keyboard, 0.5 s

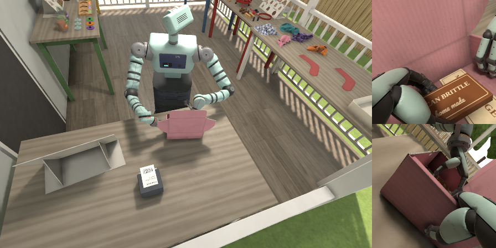R -62 1014 723, 16 99 2, 99 -16 7, 4, tips 13 38 103, 19 55 106, 3 55 107. L 69 1005 748, -45 89 -4, -8 0 100, 51, tips 13 -8 105, 17 -71 105, 5 -72 104. Base. Camera 1839, 6 79 61, 100 -7 0

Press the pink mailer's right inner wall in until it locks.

R> f4 k1 j8 x4 L> x15
